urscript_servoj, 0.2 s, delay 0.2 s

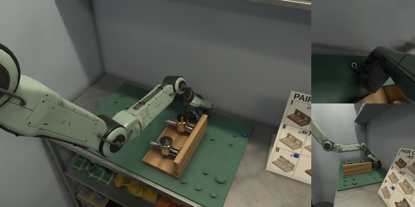R joints -1 26 65 -21 -60 36, 751 -36 12, 0 0 -100, 87 -50 0, 7, tips 23 38 128, 24 75 130, 8 53 89, -13 48 80. Torso joints 755. Base. Camera 7 -443 841, 56 49 -66, 64 -77 -3
servoj([-0.0165, 0.4560, 1.1386, -0.3678, -1.0503, 0.6362])
rq_move(239)
set_thumb([0.023, 0.038, 0.128])
set_index([0.024, 0.075, 0.130])
set_middle([0.008, 0.053, 0.089])
set_ring([-0.013, 0.048, 0.080])
set_torso([0.755])
set_base([0.000, 0.000, 0.0000])

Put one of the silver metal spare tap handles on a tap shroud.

servoj([-0.0164, 0.4562, 1.1247, -0.3711, -1.0358, 0.6423])
rq_move(240)
set_thumb([0.022, 0.039, 0.128])
set_index([0.024, 0.074, 0.130])
set_middle([0.008, 0.053, 0.090])
set_base([0.000, 0.000, -0.0002])
